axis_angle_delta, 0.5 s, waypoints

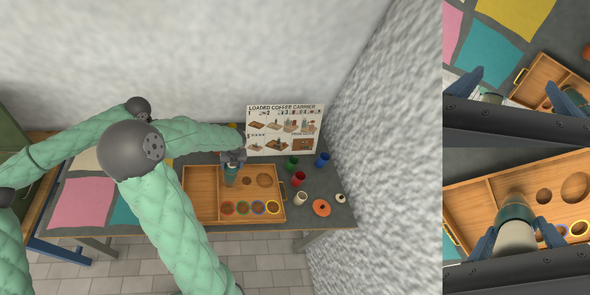R 585 -463 1009, 0 0 -100, -31 -95 0, 72. L 738 -146 1126, 0 0 -100, 0 -100 0, 110. Base. Camera 120 -213 1902, 53 -22 -82, -34 -94 3

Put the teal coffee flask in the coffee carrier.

right position: 0.0 0.0 -1.0; rotation: -0.81 -0.48 0.34 0.1; gripper: 6.2
left position: 0.0 0.0 0.0; rotation: -0.97 -0.24 0.04 0.1
base: 0.0 0.0 0.0
